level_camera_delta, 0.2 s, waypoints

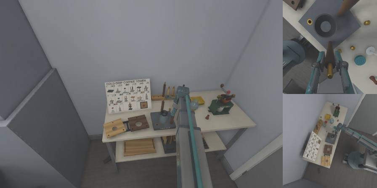R 257 755 674, -9 99 6, 55 0 83, 24. Camera 921, 0 64 77, 100 0 0

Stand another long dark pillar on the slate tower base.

R500500500500500500511
